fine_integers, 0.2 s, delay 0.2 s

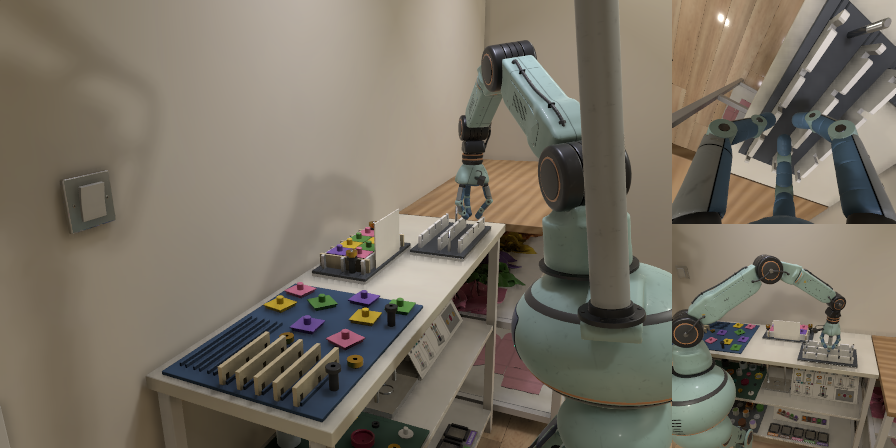R 313 -528 95, -1 3 -100, 100 3 -1, 23, tips 0 -20 146, 17 10 146, -17 10 146. Base. Camera -109 1051 537, 47 -84 -28, -88 -48 -4
31320,-52842,9514,-21754,-22342,-205,2286,0,-1958,14601,1652,988,14611,-1666,1005,14604,0,0,0

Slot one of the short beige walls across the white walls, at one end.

32069,-43954,10901,-21778,-22353,-190,2281,0,-1954,14701,1706,974,14696,-1615,973,14569,1,1,0
